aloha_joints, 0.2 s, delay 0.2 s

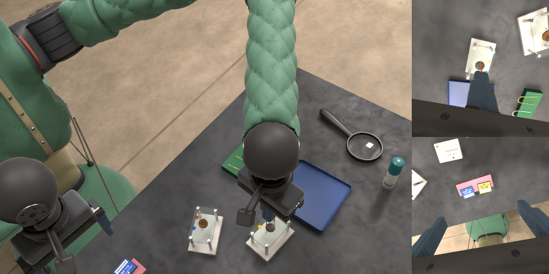R joints 109 37 -85 114 -70 98 -101, 639 -59 215, 0 0 -100, 0 -100 0, 110. L joints 117 45 -111 99 108 -85 -40, 798 240 126, 0 -1 -100, -100 0 0, 0. Torso joints 444. Camera 1030 -47 870, -49 36 -80, 70 70 -11
[2.037, 0.785, -1.931, 1.730, 1.883, -1.492, -0.696, 0.00, 1.899, 0.641, -1.486, 1.985, -1.221, 1.717, -1.762, 1.00, 0.444]

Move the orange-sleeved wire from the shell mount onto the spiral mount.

[2.044, 0.785, -1.930, 1.749, 1.885, -1.492, -0.645, 0.00, 1.899, 0.642, -1.486, 1.986, -1.222, 1.717, -1.761, 1.00, 0.444]
